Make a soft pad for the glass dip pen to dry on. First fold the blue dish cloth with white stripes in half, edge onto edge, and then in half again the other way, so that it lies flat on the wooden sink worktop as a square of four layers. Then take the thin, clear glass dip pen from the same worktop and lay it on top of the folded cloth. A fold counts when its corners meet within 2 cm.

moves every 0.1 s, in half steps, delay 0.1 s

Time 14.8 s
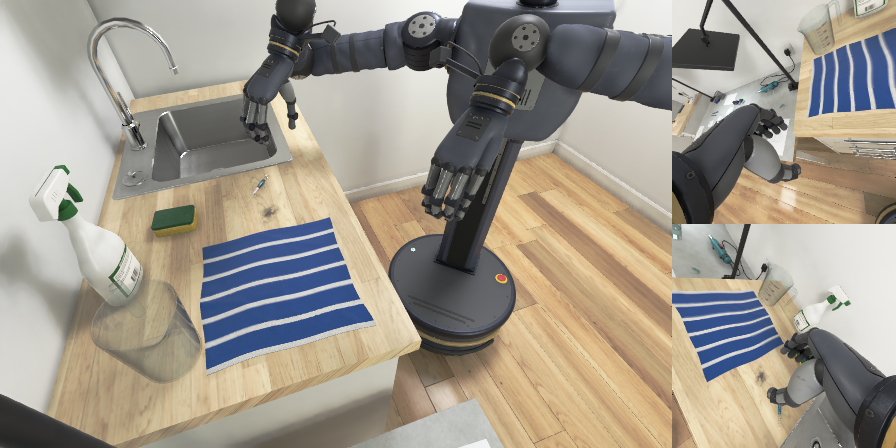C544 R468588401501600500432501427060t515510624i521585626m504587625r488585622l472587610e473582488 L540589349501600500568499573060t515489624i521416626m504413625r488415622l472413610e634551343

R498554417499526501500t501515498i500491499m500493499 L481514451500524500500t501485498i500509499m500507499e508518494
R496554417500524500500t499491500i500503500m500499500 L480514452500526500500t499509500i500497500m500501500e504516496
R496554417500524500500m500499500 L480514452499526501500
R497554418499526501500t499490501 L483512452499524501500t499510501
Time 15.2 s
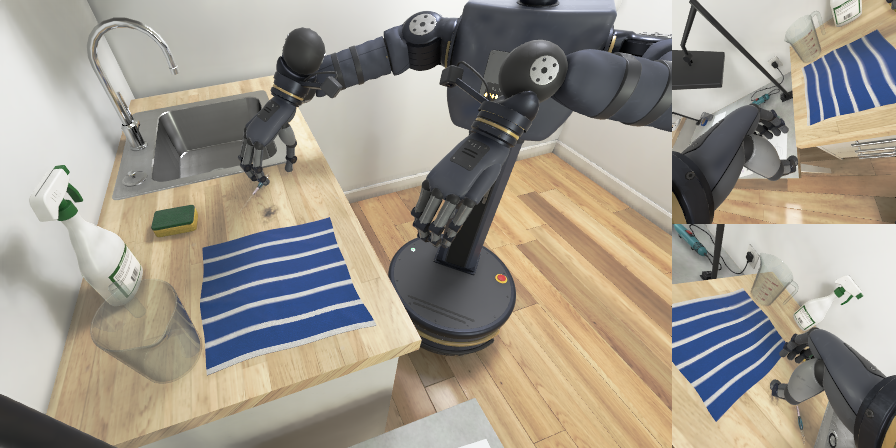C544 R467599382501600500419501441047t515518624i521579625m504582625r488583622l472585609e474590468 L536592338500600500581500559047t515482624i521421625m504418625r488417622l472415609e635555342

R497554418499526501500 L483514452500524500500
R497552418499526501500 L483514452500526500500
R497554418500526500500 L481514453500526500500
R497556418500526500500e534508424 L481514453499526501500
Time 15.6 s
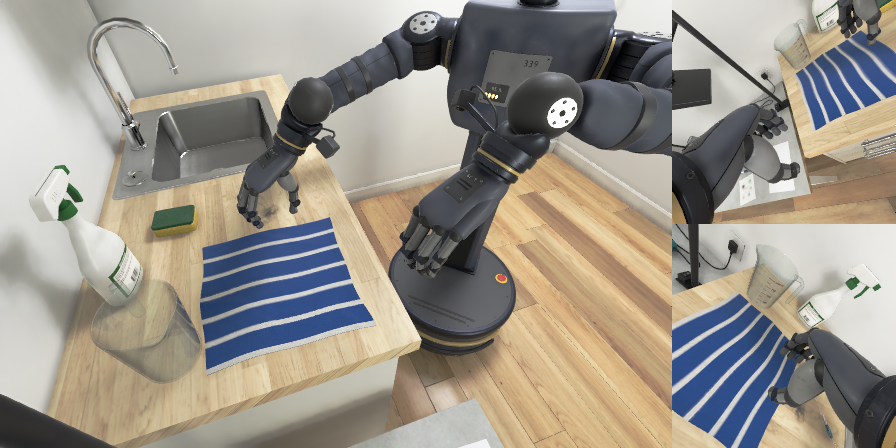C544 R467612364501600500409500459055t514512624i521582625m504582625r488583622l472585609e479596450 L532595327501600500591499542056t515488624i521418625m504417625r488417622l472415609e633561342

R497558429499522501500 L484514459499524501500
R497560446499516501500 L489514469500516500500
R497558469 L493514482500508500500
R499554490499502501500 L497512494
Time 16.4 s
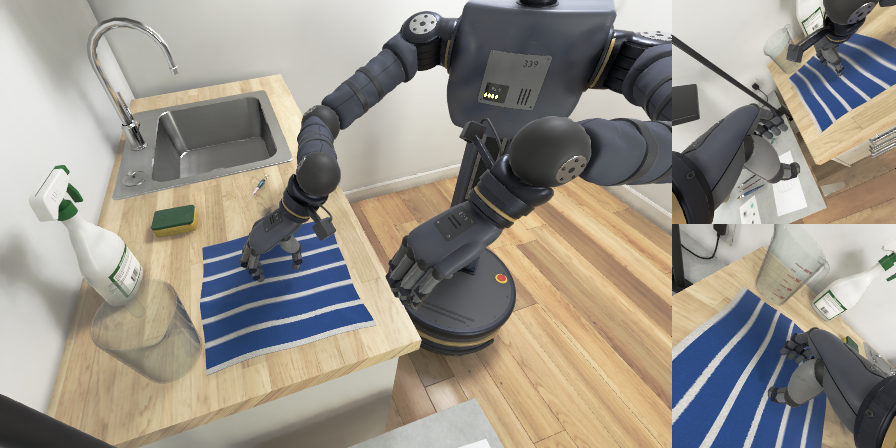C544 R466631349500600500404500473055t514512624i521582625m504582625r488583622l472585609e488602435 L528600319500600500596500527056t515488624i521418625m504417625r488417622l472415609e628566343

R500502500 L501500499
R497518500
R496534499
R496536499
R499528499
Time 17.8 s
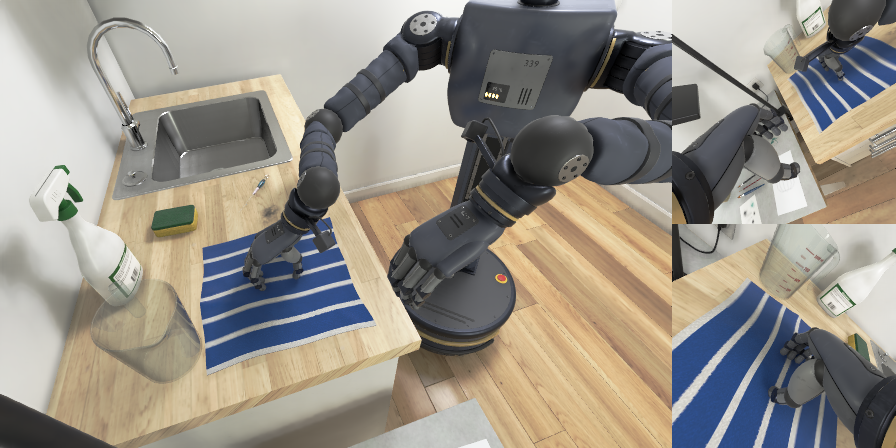C544 R465639349500600499404499473055t515512624i521582625m504583625r488583622l472585609e489605436 L529600319500600500596500527056t515488624i521418625m504417625r488417622l472415609e628566343

R526504537e487508530
R531504545t500498500e486508537
R536504549t499498500e487510538
R536504549
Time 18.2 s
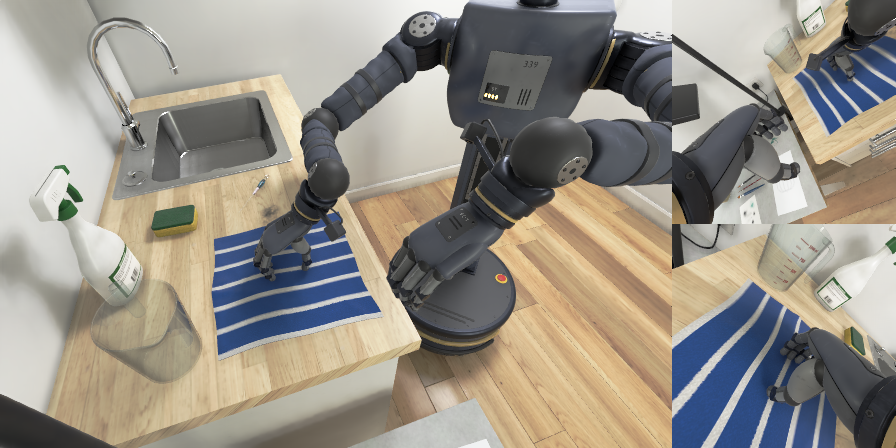C544 R470638356500600499404499473055t517512625i521582625m504583626r488583622l472585609e486607442 L528600319500600500596500527056t515488624i521418625m504417625r488417622l472415609e628566343

R534504548t498498500
R534504548
R535504547
R531502542 L497502503
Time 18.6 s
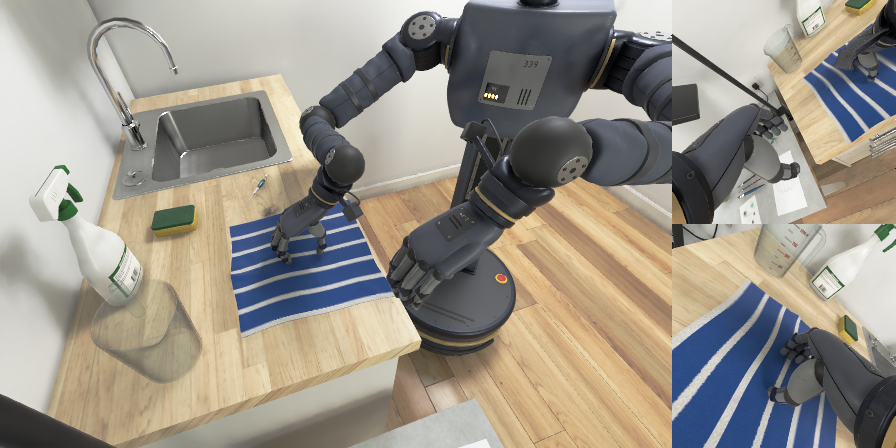C544 R478638366500600499404499473056t515511625i521582625m504582626r488583622l472585609e485609450 L528600319500600500596500527056t515488624i521418625m504417625r488417622l472415609e628566343

R518488527 L479510513
R504474513 L458520526e468504513
R493468516t500501499 L439534536e452508520
R489472531e486480523 L428542541e438512526
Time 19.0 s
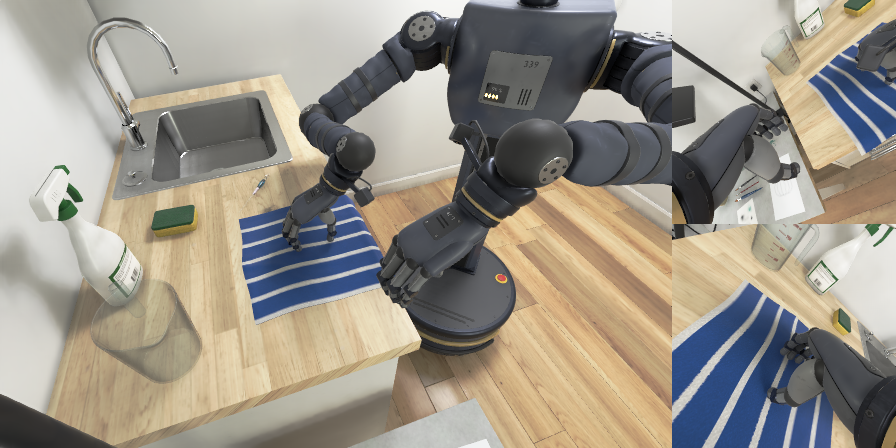C544 R482636372500600499404499473057t515510625i521582625m504582626r488583622l472585609e483610454 L524602322500600500596500527056t515488624i521418625m504417625r488417622l472415609e624567344

R485478544t500501500 L422546547e429518534
R482484550 L424546548e431518538
R482488552 L427548545e432522545
R482486550 L427546543e427522554
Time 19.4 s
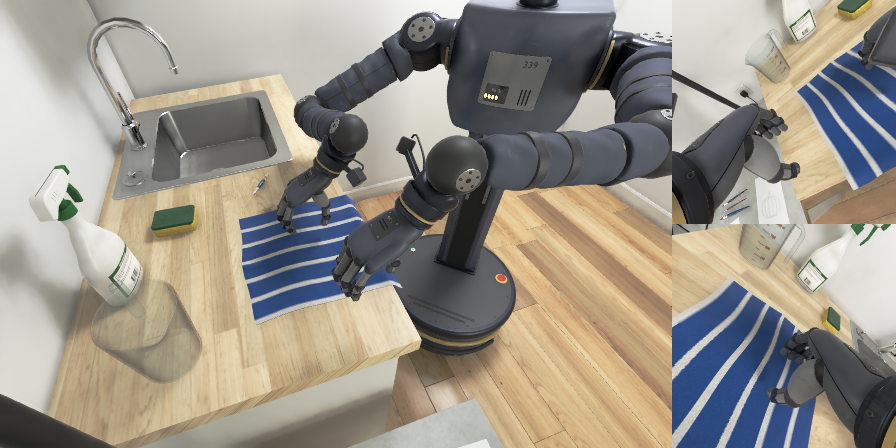C544 R479631381500600499404500473056t515511624i521582625m504582626r488583622l472585609e480606462 L507612331501600500596499527056t515488624i521418625m504417625r488417622l472415609e609570352

R483490545 L429550543e431522561
R485492541 L439552538
R490502527 L462550524
R496508510 L483544509
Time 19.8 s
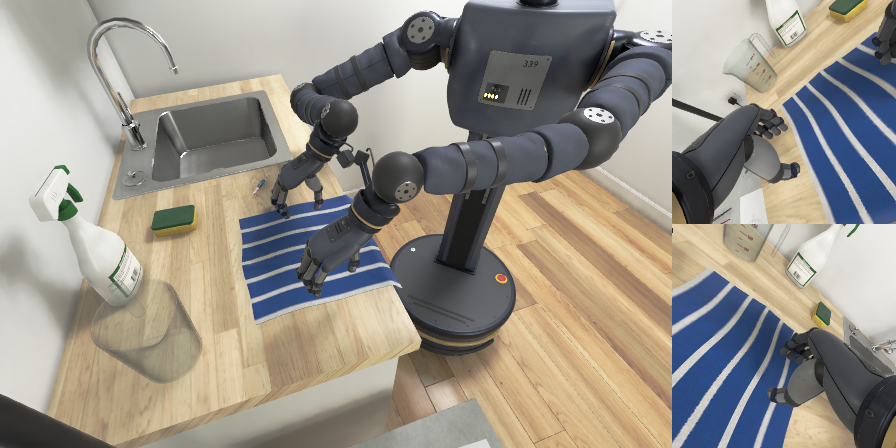C544 R475628391500600499404500473056t515511625i521582625m504582626r488583622l472585609e477603473 L492624341501600500596499527056t515488624i521418625m504417625r488417622l472415609e593575365

R501508501 L499528499
hold
hold
hold
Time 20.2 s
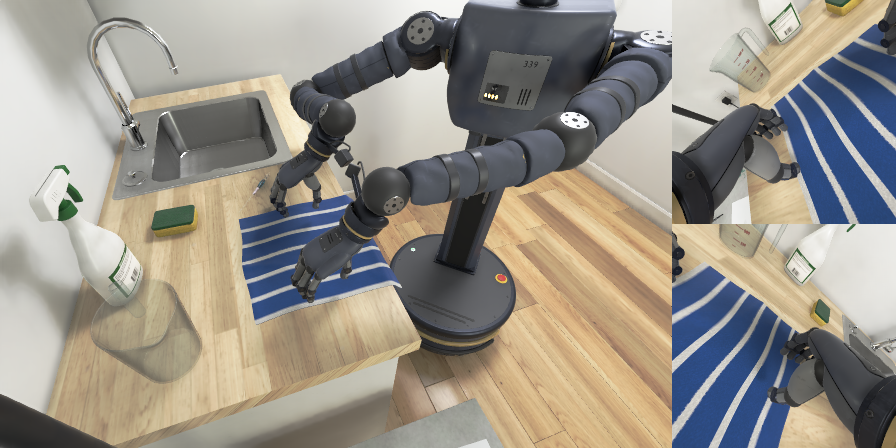C544 R475630392500600500404500473056t515511625i521582625m504582626r488583622l472585609e477602475 L490630342500600500596500527056t515488624i521418625m504417625r488417622l472415609e590578368

hold
hold
R500518500 L500518500
R499534501 L499534501
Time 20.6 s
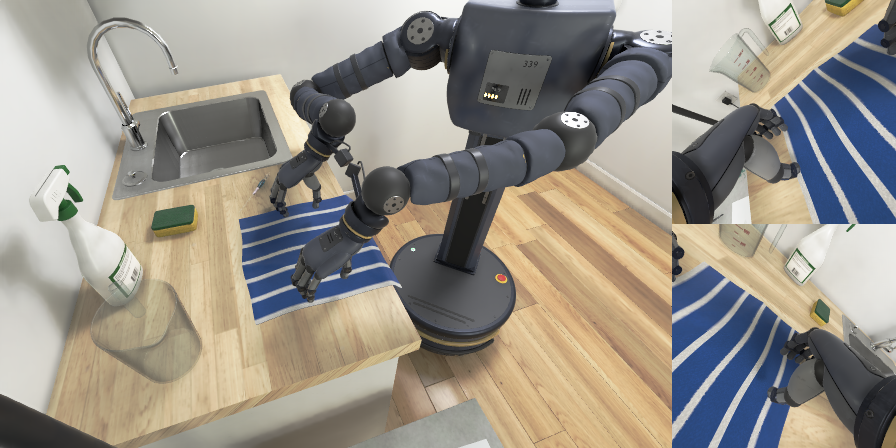C544 R475630393500600500404500473056t515511625i521582625m504582626r488583622l472585609e477602475 L490630342500600500596500527056t515488624i521418625m504417625r488417622l472415609e590578368

R496536501 L500536503
R497528500 L499528501
R500522500 L500522500
R501516501500498500500 L501516501
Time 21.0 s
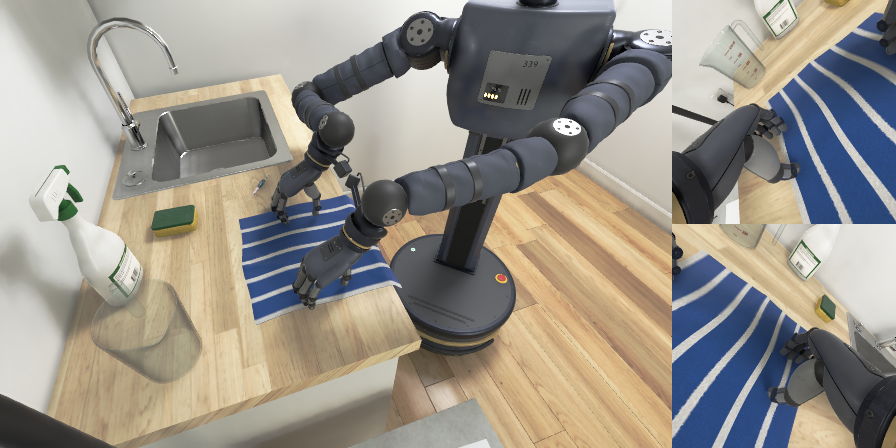C544 R474637393500600500404500473056t515511625i521582625m504582626r488583622l472585609e478604477 L490637342500600500596500527056t515488624i521418625m504417625r488417622l472415609e590582370

R501508501 L501508501
L500506500500498500500m500500501
hold
Rt500505500i500495500m500495500r500495500l500494500 Lt501494500i500505500m500505500r500505500l500506500
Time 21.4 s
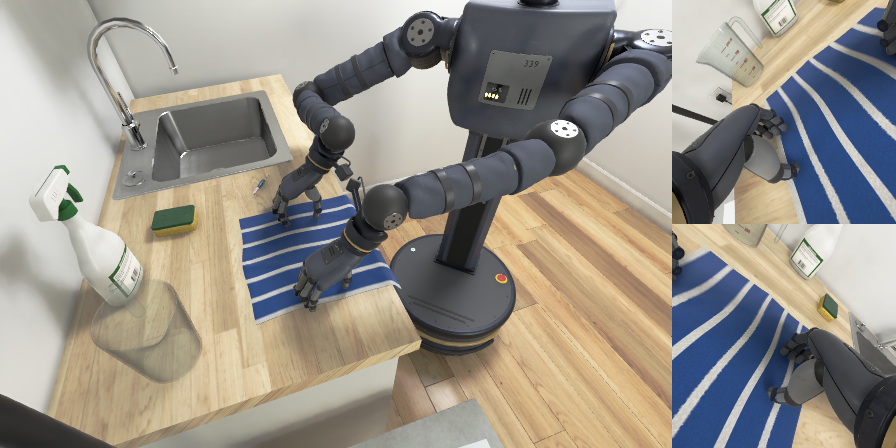C544 R474638393500600499404499472056t515511625i521582625m504583626r488583622l472585609e478605478 L490638342500600500596500528056t514488624i521418625m504417625r488417622l472415609e589583370

Lt501495500
Ri500495500m500495500r500495500l500494500 Li500505500m500505500r500505500l500506500
Rt500504500i500495500m500495500r500495500l500494500 L500506500t500496500i500505500m500504500r500505500l500506500
Rt500504500m500495500r500495500l500494500 Lt500496500m500504500r500505500l500506500
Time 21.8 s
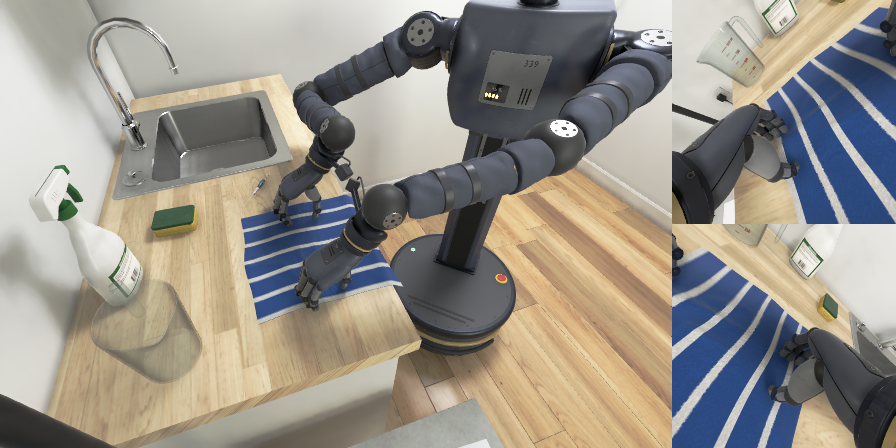C544 R474638393500600499404500472049t515514625i521578625m504578625r488578622l472579609e478605478 L490638342500600500596500528049t515486624i521422625m504422625r488422622l472421609e589583370

Rt500504500i500495500m500495500r500495500l500494500 Lt500496500i500504500m500504500r500505500l500506500
Rt500505500i500496500m500495500r500495500l500494500 Lt501495500i500504500m500504500r500505500l500506500
Rt500505500i500496500m500495500r500495500l500494500 Li500504500m500504500r500505500l500506500
Rt500505500i500496500m500495500r500495500l500495500 Lt501495500i500504500m500504501r500505500l500505500
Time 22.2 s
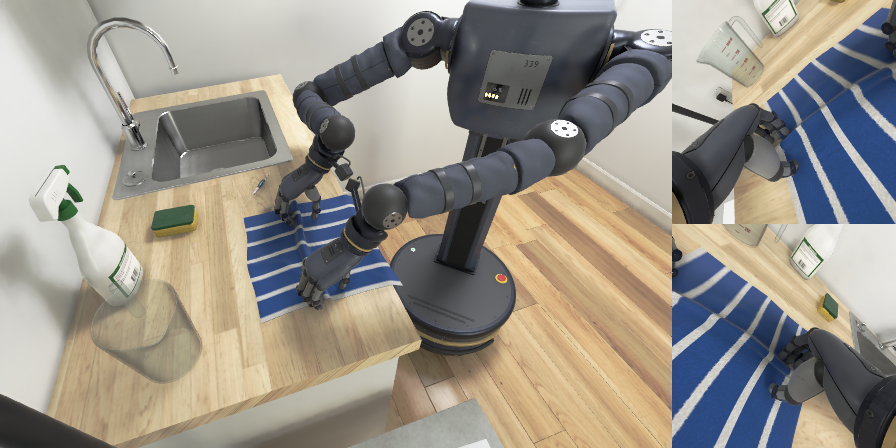C544 R474638393500600499404500472040t515517625i521572625m504572625r488572622l472572609e478605478 L490638342500600500596500528041t514483624i521427625m504427625r488428622l472428609e589583370

Rt500506500i500496500m500495500r500495500l500495500 Lt500495500i500504500m500504501r500505500l500505500
Rt500506500i500496500m500495500r500495500l500495500 Lt500495500i500504500m500504500r500505500l500505500
Rt500507500i500496500m500495500r500495500l500495500 Lt500495500i500504500m500505500r500505500l500505500
Rt500507500i500496500m500495500r500495500l500495500 Lt500494500i500504500m500505500r500505500l500505500
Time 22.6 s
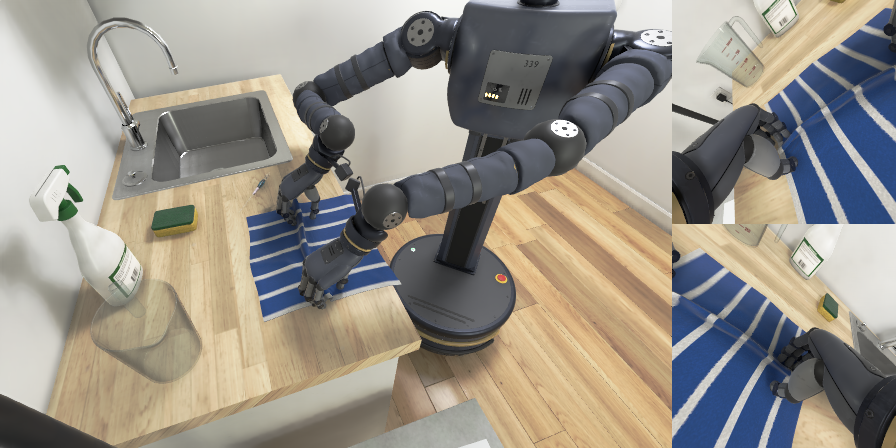C544 R474638393500600499404500472030t515521625i521567625m504566625r488566622l472565609e478605478 L490638342500600500596500528032t515479625i521432625m504432625r488434622l472435609e589583370

R499506499t500507500i500496500m500495500r500495500l500495500 Lt500494500i500504500m500504500r500505500l500505500
Rt500507500i500496500m500495500r500495500l501495500 Lt500494500i500504500m500505500r500505500l500505500
Rt500507499i500496500m500495500r500494500l501495500 Lt500494500i500504500m500505500r500505500l500505500
Rt501507499i500495500m500494500r500494500l500495500 Lt500494500i500504500m500505500r500505500l501505500
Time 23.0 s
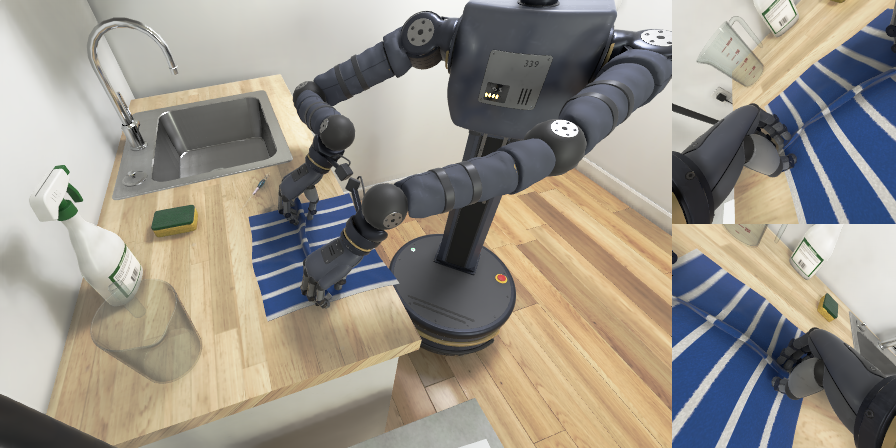C544 R474638393500600499404500472018t514528625i521562625m504560626r488559622l472559609e478605477 L490638342500600500596500528021t515474625i521437625m504438625r488440622l472441609e589583370

Rt501507500i500495500m500494500r500494500l500495500 L499506499t500493500i500504500m500505500r500505500l501505500
Ri500495500m500495500r500494500l500495500 Lt500493500i500504500m500505500r500505500l500505500
Rt500505500i500495500m500495500r500494500l500495500 Lt501493499i500504500m500505500r500506500l500505500
Rt500506500i500495500m500494500r500495500 Lt501493499i500505500m500505500r500506500
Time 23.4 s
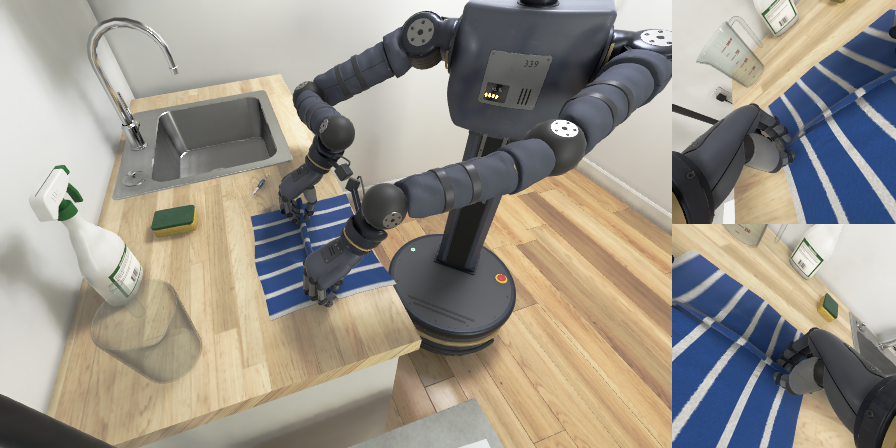C544 R474638393500600499404500472004t515536625i521556625m504553626r488552622l472552609e478605477 L490638342500600500596500528009t514467625i521442625m504444625r488447622l472448609e589583370

Rt500506500i500495500m500494500 Lt501494500i500505500m500505500
Rt500503499i500494499 Li500505500m500505500
Ri500494499m500497499 Lt500494500i500505500m500505500
Rt501521493i499491496m500494497 Lt500498499i500506499m500501500
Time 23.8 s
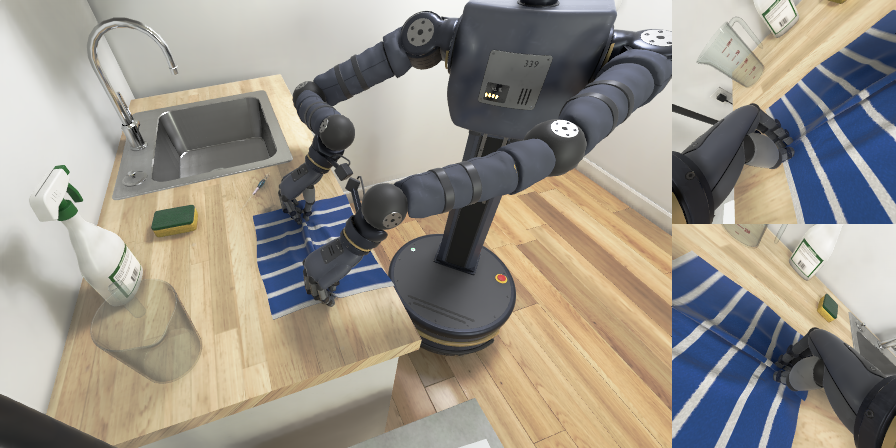C544 R474638393500600499404500472000t515537626i521552626m504548626r488547622l472549609e478605477 L490638342500600500596500528001t515463625i521446626m504448626r488452622l472451609e589583370

Rt503536484i498484492m501491494 Lt500488496i500506498m500503498r500501500
Rt506547474i498479488m502488492 Lt502471489i499514494m501508496
Ri497478488m502488493 Lt505458479i498521490m501512494
Lt505455475i497524488m501513493
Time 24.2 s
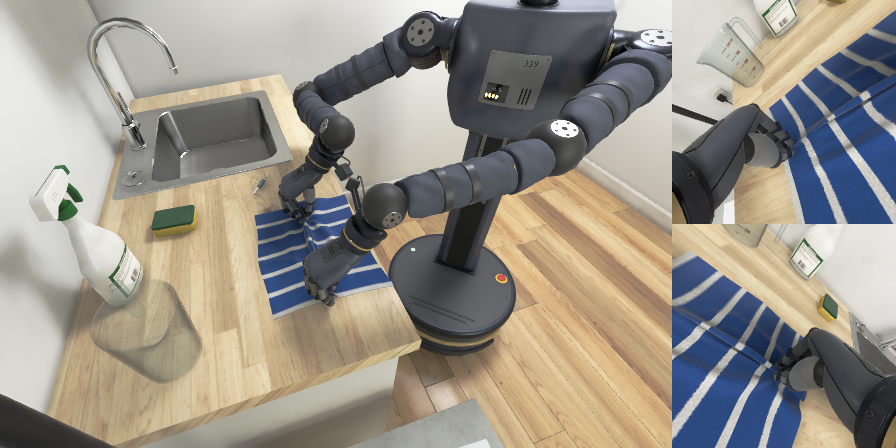C544 R474638393500600499404500472000t516538625i522550626m504547625r488547622l472549609e478605477 L490638343500600500596500528000t516462625i522448626m504449626r488453622l472451609e589583370

Lt505456474
hold
Li498526487m502512493
R500496497501500501500 L501496493499500501500
